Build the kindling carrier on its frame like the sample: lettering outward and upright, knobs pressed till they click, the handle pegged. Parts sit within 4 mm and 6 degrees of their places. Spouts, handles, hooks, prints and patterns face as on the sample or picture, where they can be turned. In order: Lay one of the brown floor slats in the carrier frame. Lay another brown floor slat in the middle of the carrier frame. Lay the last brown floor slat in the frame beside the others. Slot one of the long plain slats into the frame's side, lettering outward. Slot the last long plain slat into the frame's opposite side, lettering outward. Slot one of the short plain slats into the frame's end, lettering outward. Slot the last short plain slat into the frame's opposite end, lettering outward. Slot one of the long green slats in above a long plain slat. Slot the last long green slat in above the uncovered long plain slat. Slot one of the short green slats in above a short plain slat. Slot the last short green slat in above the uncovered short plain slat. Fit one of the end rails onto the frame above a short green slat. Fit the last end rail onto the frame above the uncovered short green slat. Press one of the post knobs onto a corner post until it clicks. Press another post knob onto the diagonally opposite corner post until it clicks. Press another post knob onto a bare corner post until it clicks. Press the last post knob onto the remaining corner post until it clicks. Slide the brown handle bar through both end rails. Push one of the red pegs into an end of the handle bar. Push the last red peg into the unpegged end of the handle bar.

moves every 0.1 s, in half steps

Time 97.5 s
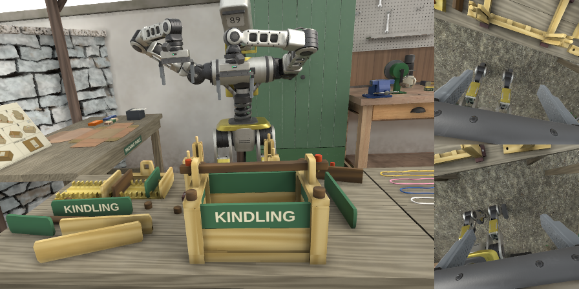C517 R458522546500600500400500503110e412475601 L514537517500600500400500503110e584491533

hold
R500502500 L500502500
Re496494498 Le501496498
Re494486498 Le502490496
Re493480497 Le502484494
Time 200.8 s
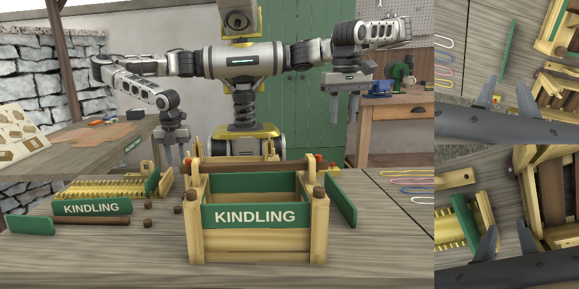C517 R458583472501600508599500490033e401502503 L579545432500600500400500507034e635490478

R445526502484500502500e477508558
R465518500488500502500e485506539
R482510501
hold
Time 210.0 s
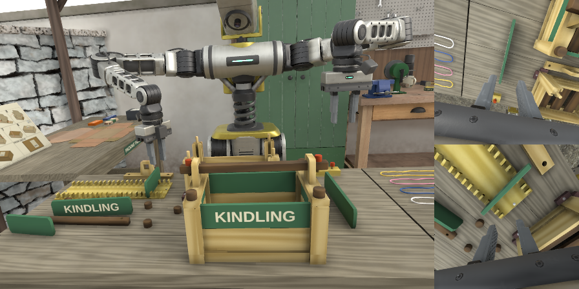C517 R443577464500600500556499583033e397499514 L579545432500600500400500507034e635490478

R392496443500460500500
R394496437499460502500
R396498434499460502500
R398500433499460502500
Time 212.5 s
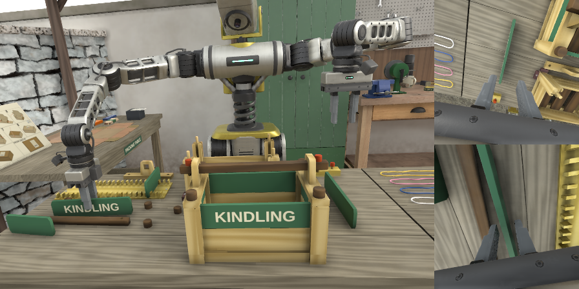C517 R398598437500600500502500600013e403508500 L579545432500600500400500507034e635490478

R500500500
hold
hold
hold
R502476501
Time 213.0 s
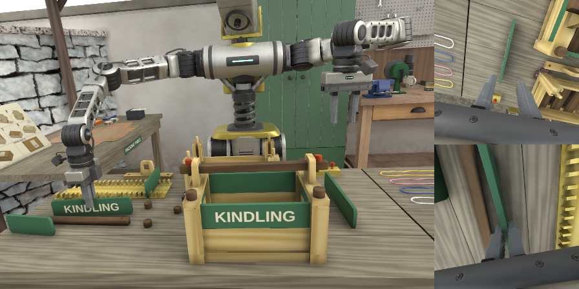C517 R398598437500600500502500600008e403508500 L579545432500600500400500507034e635490478

R506450501
R527422503500502500500
R551408507
R578412511
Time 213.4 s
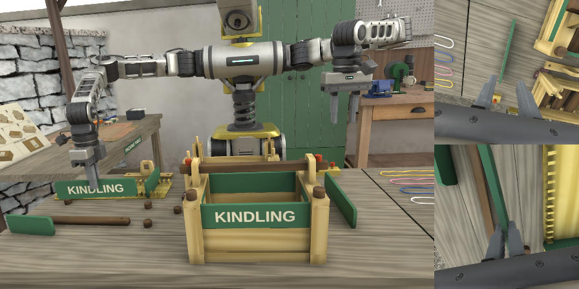C517 R406581438500600500503501600008e400502505 L579545432500600500400500507034e635490478

R597424513500502500500e496464514
R611440515
R618450518503502499500
R621458517503502499500
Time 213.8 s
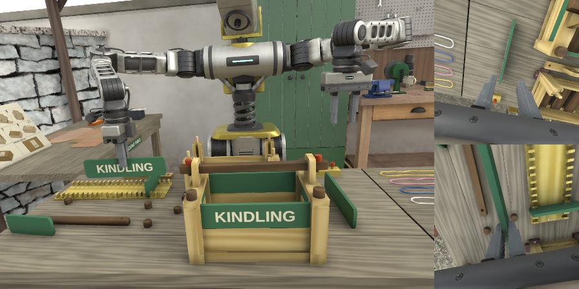C517 R430568442499600500504500600008e400496505 L579545432500600500400500507034e635490478

R622460515501502498500
R624462516
R623462518500504500500e531470452
R621462517e541464446
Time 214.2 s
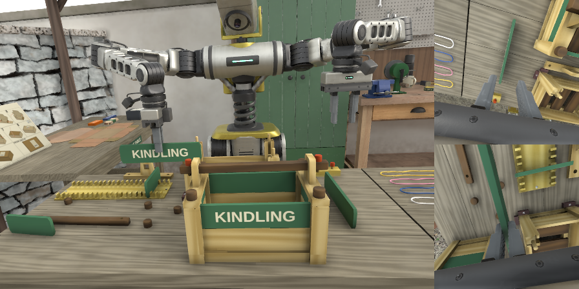C517 R456560445499600500506500600008e406491496 L579545432500600500400500507034e635490478

R621460517501502498500e549466442
R623462518501502498500e559470438
R621464517e568468438
R621468517501502498500e578468440
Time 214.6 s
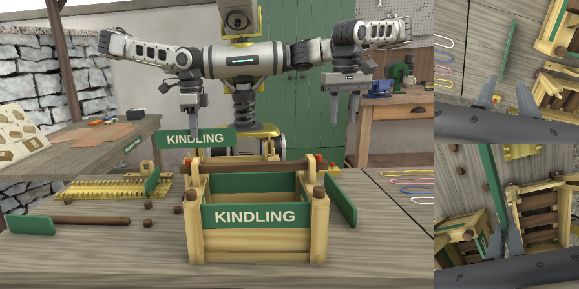C517 R483552449499600500507500600008e418484483 L579545432500600500400500507034e635490478

R619476516501504498500
R605498514
R582518511
R548528505
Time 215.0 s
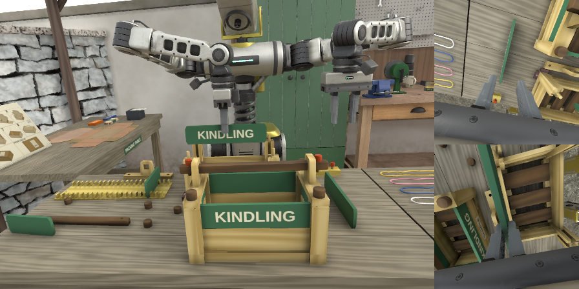C517 R503553452500600501509500600008e435481472 L580545432500600500400500507034e635490478

R521528502
R504518500
R500508500
hold
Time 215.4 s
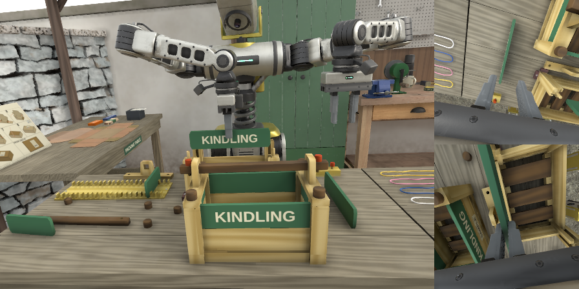C517 R505556452500600500509500600008e437483470 L579545432500600500400500507034e635490478

hold
R500518500
R500538500
R500542500498502499500
